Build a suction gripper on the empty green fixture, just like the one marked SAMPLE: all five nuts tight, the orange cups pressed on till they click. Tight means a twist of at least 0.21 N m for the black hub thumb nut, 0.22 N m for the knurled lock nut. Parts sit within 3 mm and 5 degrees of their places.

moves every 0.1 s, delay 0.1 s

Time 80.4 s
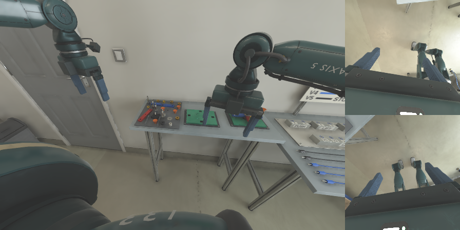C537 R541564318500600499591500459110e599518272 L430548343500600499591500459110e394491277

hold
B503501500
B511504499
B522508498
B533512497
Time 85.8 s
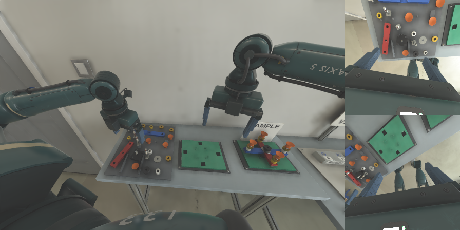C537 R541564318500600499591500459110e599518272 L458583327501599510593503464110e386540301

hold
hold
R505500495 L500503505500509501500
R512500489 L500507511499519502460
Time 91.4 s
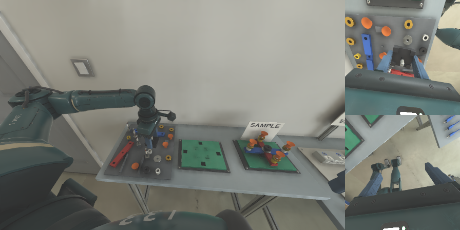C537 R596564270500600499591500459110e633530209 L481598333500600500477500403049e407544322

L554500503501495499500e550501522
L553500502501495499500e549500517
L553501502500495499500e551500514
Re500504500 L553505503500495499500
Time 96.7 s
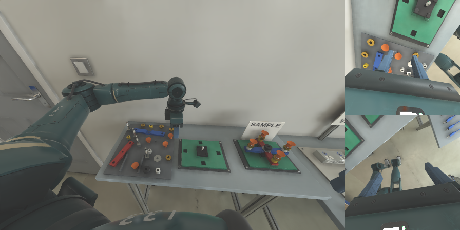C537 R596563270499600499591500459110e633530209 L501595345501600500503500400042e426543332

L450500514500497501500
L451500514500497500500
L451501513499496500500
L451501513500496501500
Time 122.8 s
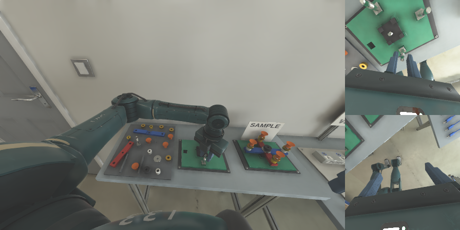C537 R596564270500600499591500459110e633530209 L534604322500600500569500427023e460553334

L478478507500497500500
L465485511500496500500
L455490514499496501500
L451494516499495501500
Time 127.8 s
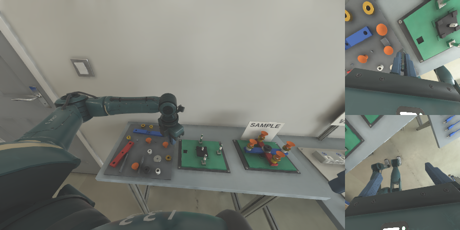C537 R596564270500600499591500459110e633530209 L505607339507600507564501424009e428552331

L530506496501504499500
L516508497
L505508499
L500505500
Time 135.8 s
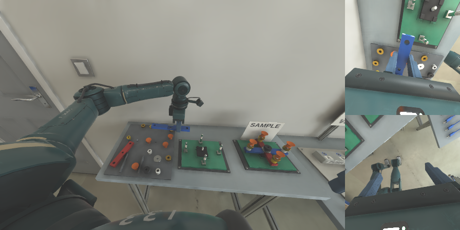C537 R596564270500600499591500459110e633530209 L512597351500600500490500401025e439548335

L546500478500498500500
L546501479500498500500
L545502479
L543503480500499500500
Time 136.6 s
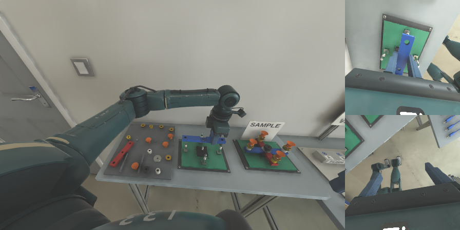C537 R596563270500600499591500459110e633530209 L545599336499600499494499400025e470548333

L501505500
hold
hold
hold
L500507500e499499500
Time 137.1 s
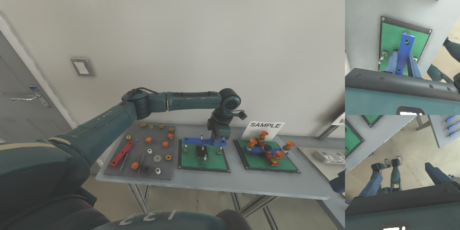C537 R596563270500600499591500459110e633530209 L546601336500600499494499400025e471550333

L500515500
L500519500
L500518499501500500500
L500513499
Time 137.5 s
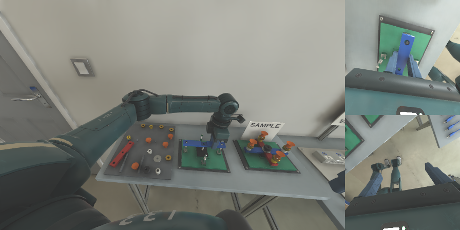C537 R596563270500600499591500459110e633530209 L546608336500600499494499400025e471553332

L500507500
L499504500
hold
hold
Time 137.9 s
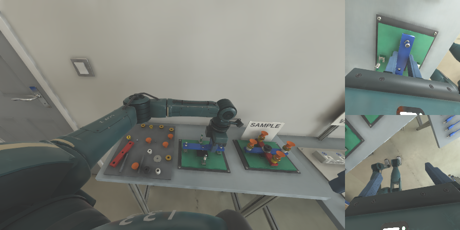C537 R596563270500600499591500459110e633530209 L546611336500600500494500400025e471554332

L500499500
L500500500
L500507500
L501513500
L501513500
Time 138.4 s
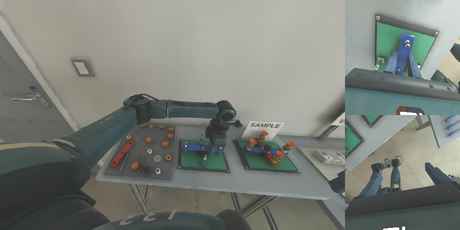C537 R596563270500600499591500459110e633530209 L546614336500600500494500400025e471555332

L500508500
L499504500
hold
L500500500
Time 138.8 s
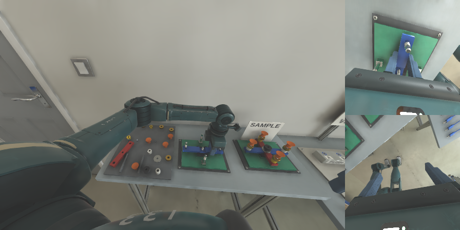C537 R596563270500600499591500459110e633530209 L546617336500600500494500400025e471557331

hold
hold
L500501500
L500502500500500500511
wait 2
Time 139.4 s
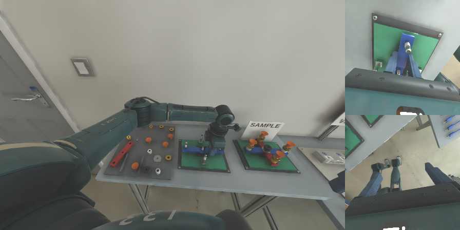C537 R596563270500600499591500459110e633530209 L546617336500600500494500400033e471557331

hold
hold
hold
L500489500
L497477500500499500500
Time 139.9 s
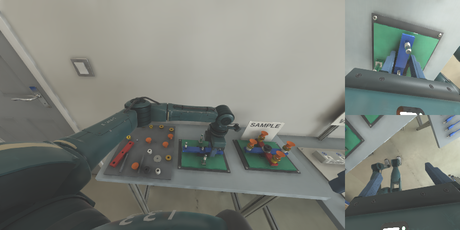C537 R596563270500600499591500459110e633530209 L546617336500600500494500400036e471557331

L484470502500495500500
L469468503500491500500
L454474504499486500500e455487509
L444482505499483500500e444491506
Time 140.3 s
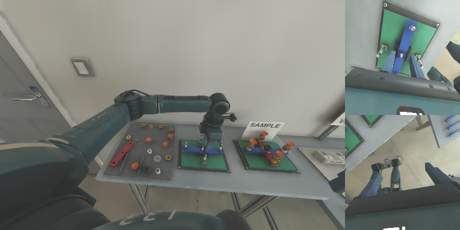C537 R596564270499600499591500459110e633530209 L533603337500600500508500400036e458551335

L441490505499481500500e442495501
L439495506500479501500
L438498506499477501500
L438500505499476500500
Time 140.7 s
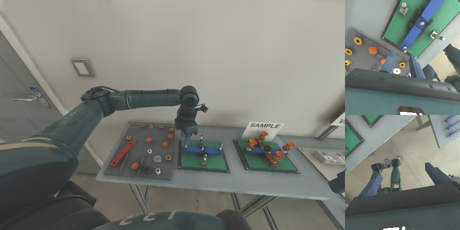C537 R596564270499600499591500459110e633530209 L510600339500600500533500406036e439549334

L439501505499476500500
L439501506499476501500
L439500506500476501500
L439501505500476501500
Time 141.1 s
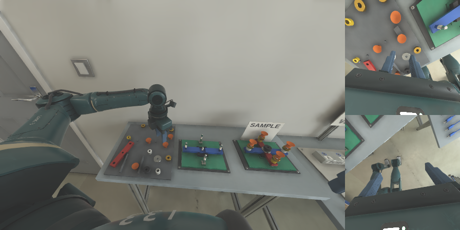C537 R596564270499600499591500459110e633530209 L480600341500600500568500427036e407548322

L439503505499477501500
L441506506499479500500
L443515505500482500500
L449523505500484500500
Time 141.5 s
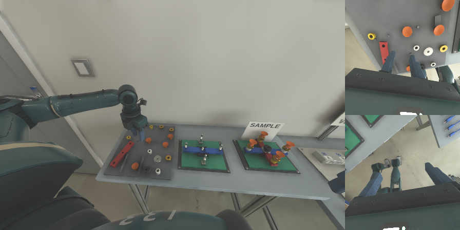C537 R596564270499600499591500459110e633530209 L457602343500600499587499450036e393545309

L463528504500488501500
L478529502500492501500
L490523501500495500500
L496515500
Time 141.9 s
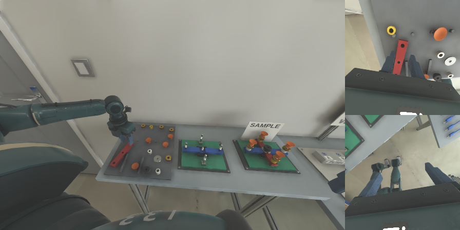C537 R596564270499600499591500459110e633530209 L443615344500600499594499465036e385544299

L499508500
hold
hold
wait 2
L501507500
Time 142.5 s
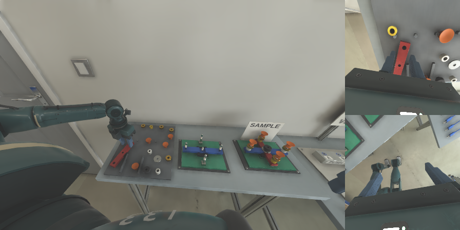C537 R596564270500600499591500459110e633530209 L442617344500600499594500466036e385544299

L501513500500500501500
L500513500
L500510501
hold
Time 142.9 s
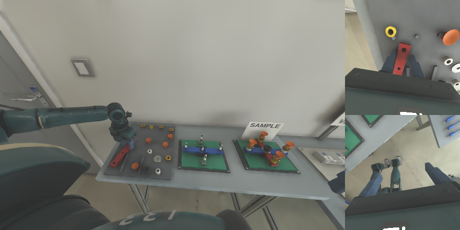C537 R596564270500600499591500459110e633530209 L443621344499600499594500466036e386545300

L500502500
hold
L500500500500500500464
hold
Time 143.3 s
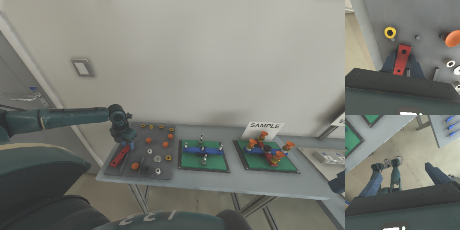C537 R596564270500600499591500459110e633530209 L443622344499600499594500466036e386546301

hold
hold
hold
hold
L501489500
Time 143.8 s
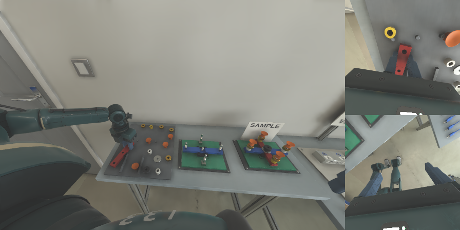C537 R596564270500600499591500459110e633530209 L443622344499600499594500466025e386546300

L504477500
L513466500500498500500
L523460500500497500500
L534463500500496500500e514498521
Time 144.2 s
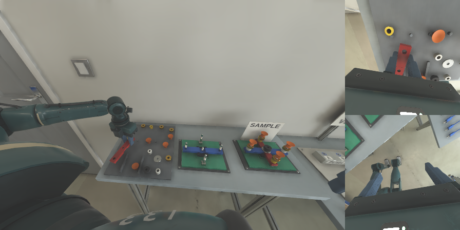C537 R596564270500600499591500459110e633530209 L448609344500600500595500468025e387545302

L542470500500496500500e524502529
L547477501500496500500e530504533
L550485501499495500500e534503534
L552490501500495500500e538503533
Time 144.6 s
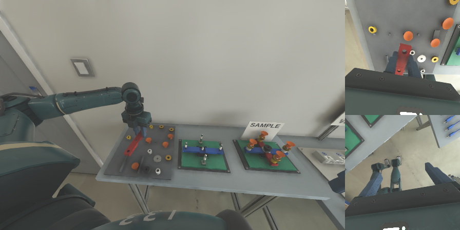C537 R596563270500600499591500459110e633530209 L468598345499600499597501475025e400545316

L552495500500495500500
L552498501500495499500
L554500501500495499500
L554500501500495500500
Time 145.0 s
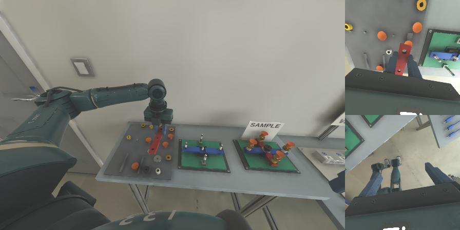C537 R596563270500600499591500459110e633530209 L491597345499600499598500482025e419547328

L553500501500495500500
L553500501500495499500
L553500500500496499500
L553501500501496499500e550499505
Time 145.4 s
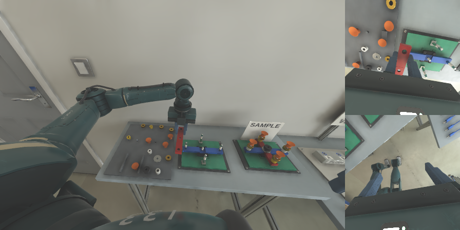C537 R596563270500600499591500459110e633530209 L515597346499600498599501490025e442549335

L550503501501496500500e550496502
L543504501
L534506501500499499500
L520508501500499499500
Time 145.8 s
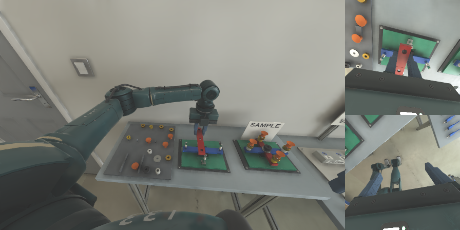C537 R596563270500600499591500459110e633530209 L532598346499600499600501493025e457548335

L507509500
L501506500
hold
hold
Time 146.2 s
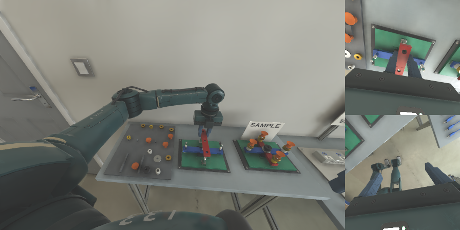C537 R596563270500600499591500459110e633530209 L536601346499600499600500494025e463550334

hold
L500509500
L500518500
L499522500
L500520500
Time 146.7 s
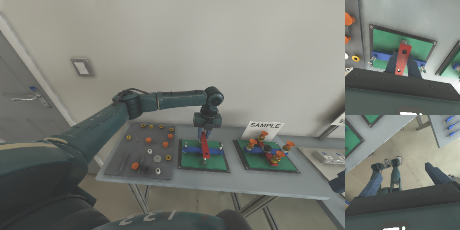C537 R596563270500600499591500459110e633530209 L536605346499600499600501494025e463552334

L500515500
L500509500
hold
L500501500
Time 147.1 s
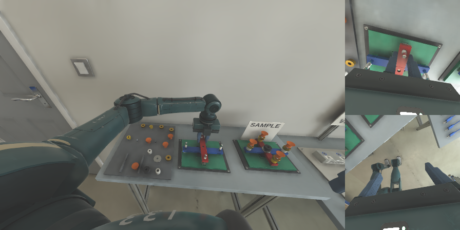C537 R596563270500600499591500459110e633530209 L536612346499600499600500494025e463555333

hold
hold
L500505500
L500510500
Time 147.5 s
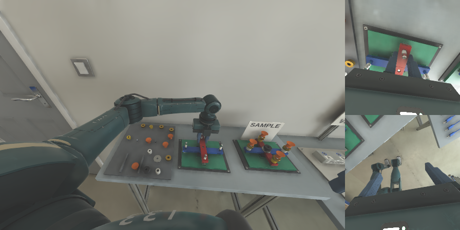C537 R596563270500600499591500459110e633530209 L536613347499600499600500494025e463556333

L500510500
L500506500
L500503499
L500503499500500500500
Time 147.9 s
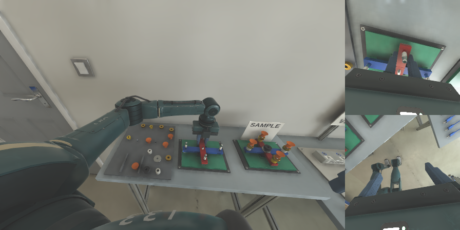C537 R596563270500600499591500459110e633530209 L536616347499600499600500494025e463557333

hold
hold
L500502500
L500501499
hold
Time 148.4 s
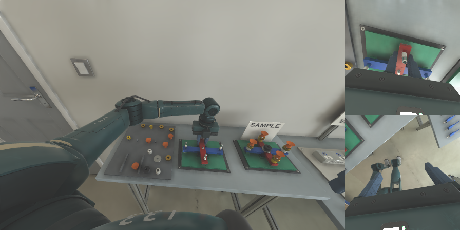C537 R596563270500600499591500459110e633530209 L536616346499600498600501494025e463557333

L500501499
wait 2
L500500500
L500501500
hold
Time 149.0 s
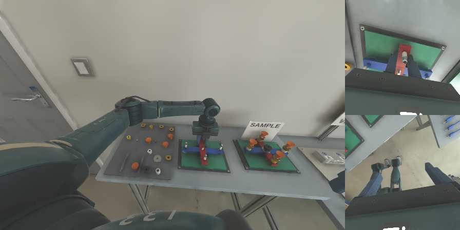C537 R596563270500600499591500459110e633530209 L536616346499600499600501494025e463557333

hold
hold
L500501500
L501502500500500501511
hold
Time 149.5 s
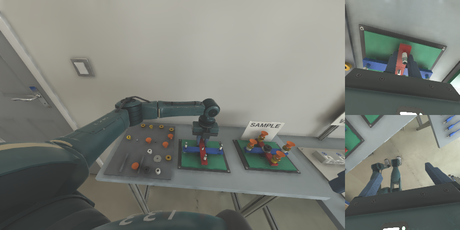C537 R596563270500600499591500459110e633530209 L536617346499600499600501495025e463558333

L500500500500500500500
hold
hold
hold
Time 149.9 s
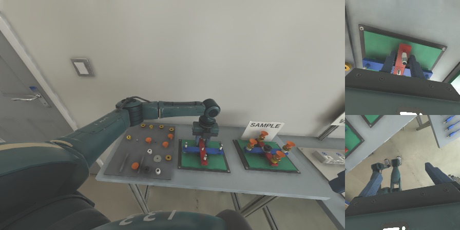C537 R596563270500600499591500459110e633530209 L536617346499600499600501494036e463558333

L499491500500499500500
L497480499
L489469497500498500500e488483505
L480464494500496500500e478481506
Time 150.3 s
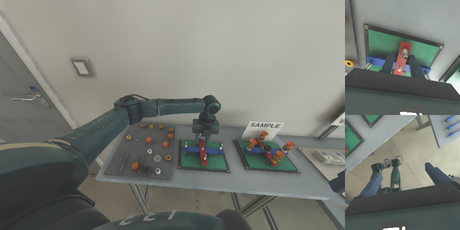C537 R596564270499600499591500459110e633530209 L534609346499600499600501496036e460554334

L469469490500494500500
L460478487500493500509
L455489486500493500500
L453497485500493500500
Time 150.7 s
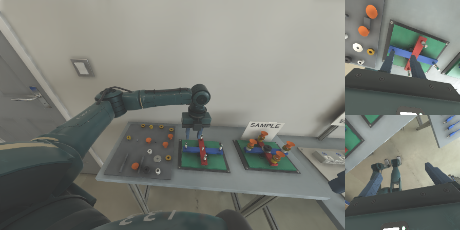C537 R596564270499600499591500459110e633530209 L518599340500600500600500506045e444550335

L452501484499493500500
L453503485499493500500
L454509485499493501500
L455515485500493501500e456500483
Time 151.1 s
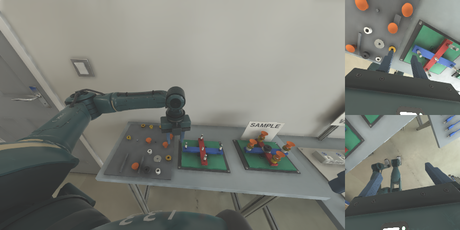C537 R596564270499600499591500459110e633530209 L497601333500600500599500516045e423551330

L461523487500494500500e461503481
L468529490499495500500e468505482
L477531493499496500500
L488528496500497500500
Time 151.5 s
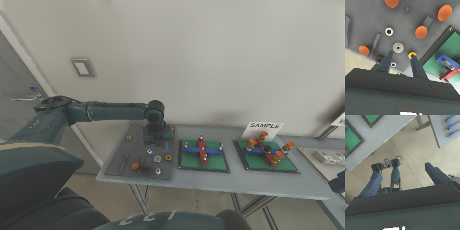C537 R596564270500600499591500459110e633530209 L484611329500600499597500524045e411552323

L495521498
L499512500
L500506500
hold
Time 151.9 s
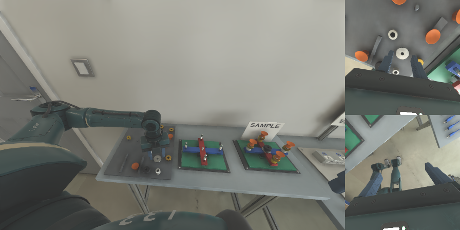C537 R596564270500600499591500459110e633530209 L482618328500600500597500526045e408555321

hold
hold
L500505500
L500509500
L500509501
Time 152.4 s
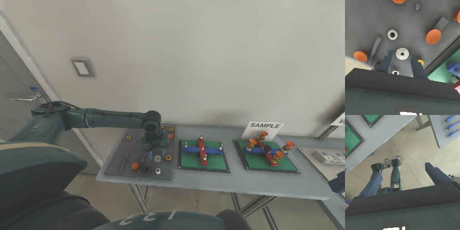C537 R596564270500600499591500459110e633530209 L482620328500600500597500526045e408556321

L500506501
L500504500
hold
hold
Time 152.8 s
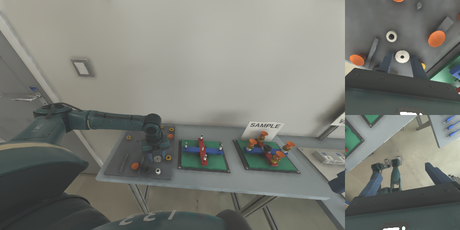C537 R596564270500600499591500459110e633530209 L482623328500600500597500526045e408557321

L500500500500500501460
L500500500500500500460
L500500500500500500461
hold
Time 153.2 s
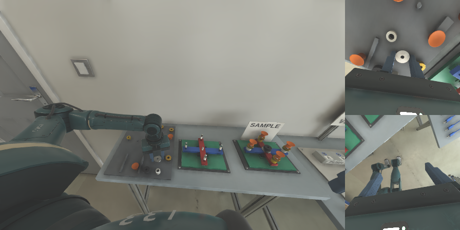C537 R596564270500600499591500459110e633530209 L482623328500600500597500526034e408557321

hold
hold
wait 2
L501490500500499500500
L503478500500498500500
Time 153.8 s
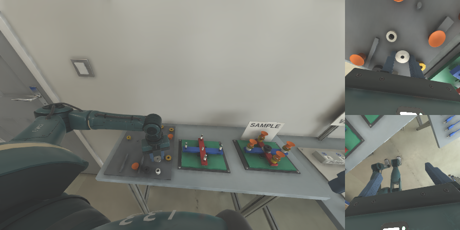C537 R596564270500600499591500459110e633530209 L482622328499600500597501526034e409557321

L512467501500496500500
L522461503500494500500
L532464505500492500500e532489519
L541470506500491500500
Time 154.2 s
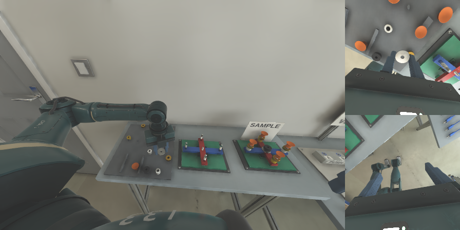C537 R596564270500600499591500459110e633530209 L489607329500600500595500533034e413554324

L546478507500491500500
L549485507500490500500
L551493507500490500500
L551499507500490499500
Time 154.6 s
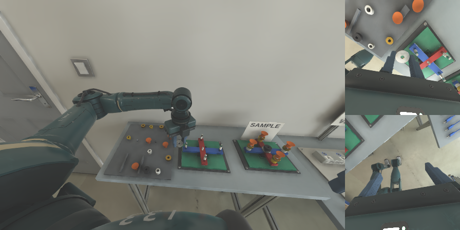C537 R596564270500600499591500459110e633530209 L512598333499600499588502548034e438551334

L550506507501491499500
L547512507501492499500
L537518506501494500500
L526521504500496500500e524505497
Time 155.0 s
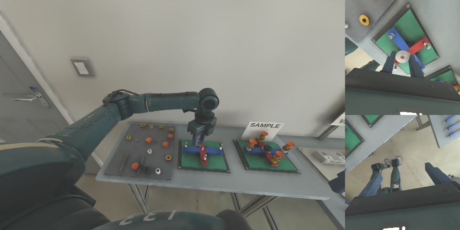C537 R596564270500600499591500459110e633530209 L532603336498600499581502558034e458554334

L512518502e510504498
L503513501
L500507500
hold
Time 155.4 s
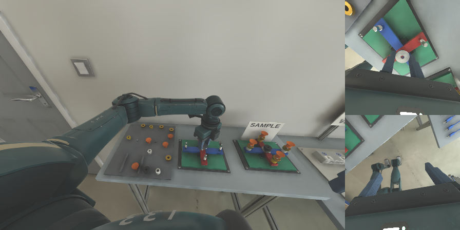C537 R596564270500600499591500459110e633530209 L536609336499600499580501559034e461555334

hold
L499503500
L499507500
L500507500
L501504500
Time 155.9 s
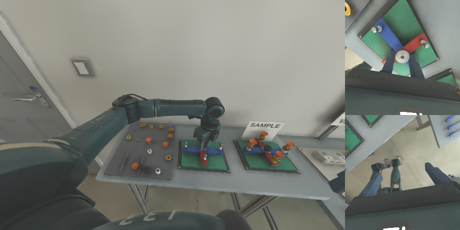C537 R596564270500600499591500459110e633530209 L535611336499600499580501559034e461556334

hold
hold
hold
L499504500
L499508500
